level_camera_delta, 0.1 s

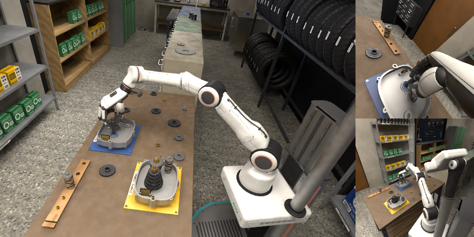R -274 733 959, 0 100 -6, -90 -2 -43, 20, tips 21 45 177, 34 88 178, 9 86 178, -15 61 80, -32 59 73. Base. Camera 839, 6 57 82, 100 -10 0

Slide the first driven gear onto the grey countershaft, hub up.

R500500500500500500501t500500500i499500500m500501500r500498505l501498505 B500500500
